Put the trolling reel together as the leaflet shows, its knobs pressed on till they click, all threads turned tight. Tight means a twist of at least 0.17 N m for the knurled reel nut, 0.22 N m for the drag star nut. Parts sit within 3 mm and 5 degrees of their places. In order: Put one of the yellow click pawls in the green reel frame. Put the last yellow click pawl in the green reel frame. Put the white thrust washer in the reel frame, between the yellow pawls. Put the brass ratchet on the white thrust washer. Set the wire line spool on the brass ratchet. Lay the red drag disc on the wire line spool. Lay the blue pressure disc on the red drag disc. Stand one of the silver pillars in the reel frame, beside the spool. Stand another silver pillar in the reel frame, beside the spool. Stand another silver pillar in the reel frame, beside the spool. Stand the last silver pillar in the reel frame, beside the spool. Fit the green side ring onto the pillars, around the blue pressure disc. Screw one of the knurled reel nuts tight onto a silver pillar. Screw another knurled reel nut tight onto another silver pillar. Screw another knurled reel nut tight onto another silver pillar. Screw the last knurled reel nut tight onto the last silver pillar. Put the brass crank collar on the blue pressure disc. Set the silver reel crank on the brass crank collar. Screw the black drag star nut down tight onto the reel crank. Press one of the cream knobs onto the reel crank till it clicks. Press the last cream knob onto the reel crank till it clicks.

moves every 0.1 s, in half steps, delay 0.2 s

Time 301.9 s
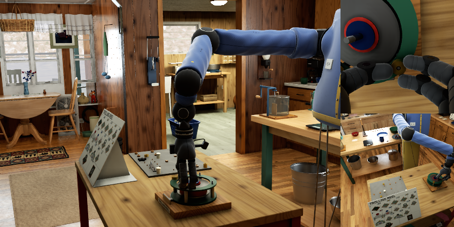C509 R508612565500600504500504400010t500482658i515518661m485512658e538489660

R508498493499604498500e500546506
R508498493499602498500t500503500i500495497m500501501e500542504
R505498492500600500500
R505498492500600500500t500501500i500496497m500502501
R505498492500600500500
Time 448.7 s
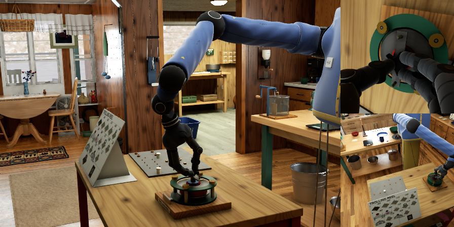C509 R514601580535592517419539456007t500484676i515514678m485513677e542472648

hold
Rm500505501
hold
Rt500495500i500505500m500506500
R504496499498500507500t500487500i500513500m500514500e500494504
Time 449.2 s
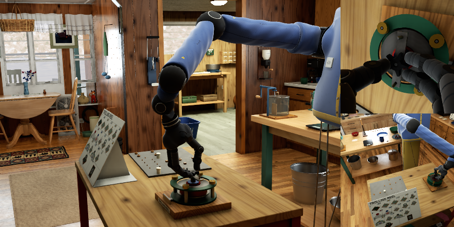C509 R514601580535592517419539456022t500477676i515522678m485521678e542472648

R506494500495500515500t500484500i500515500m500516500e494480534
R507490502490500525500
R508486504484500532500
R508484504479500536500
R507484502479500536500
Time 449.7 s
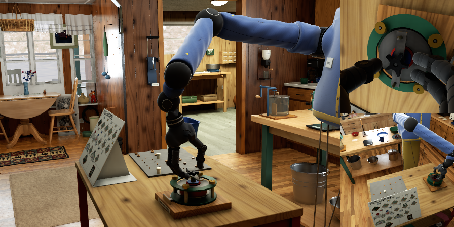C509 R514600580522597513415526454053t500461676i515537678m485537678e540466661

R504484500479500536500
R503486497481500535500
R503488497480500533500e499484556
R502488495481500530500e500488545
R501490497488500519500
